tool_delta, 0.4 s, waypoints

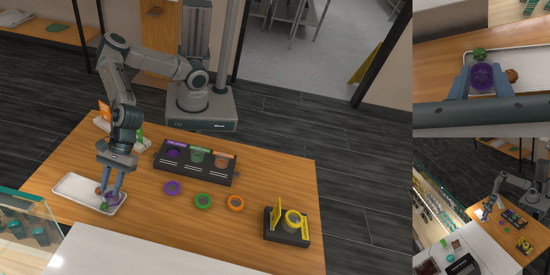R -220 686 481, -21 81 -55, -94 0 35, 32. Camera 748, 7 68 73, 100 -10 0

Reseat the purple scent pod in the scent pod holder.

R511499475500499500511
